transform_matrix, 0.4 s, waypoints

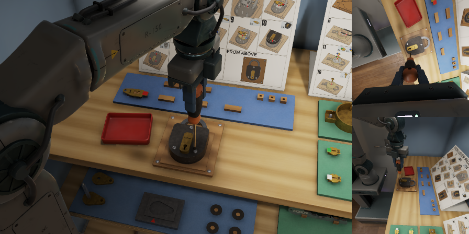R 389 -140 1070, 0 0 -100, 97 -24 0, 31. Camera -93 -257 1584, 63 21 -75, 25 -97 -6
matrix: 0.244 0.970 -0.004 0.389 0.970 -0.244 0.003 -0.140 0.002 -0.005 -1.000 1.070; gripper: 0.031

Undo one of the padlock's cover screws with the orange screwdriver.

matrix: 0.934 0.358 -0.004 0.386 0.358 -0.934 -0.002 -0.138 -0.005 0.000 -1.000 1.069; gripper: 0.000
